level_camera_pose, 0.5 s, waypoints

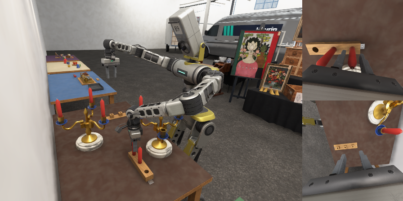R -263 284 1096, 1 100 0, -78 1 -62, 40. L -73 575 718, 0 100 0, -30 0 95, 41. Base. Camera 1418, 1 38 92, 100 -4 0
R434571524501600500422501438040 L482644430500600500470500595041 B500500500

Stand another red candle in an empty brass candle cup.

L482645429500600500470500596017
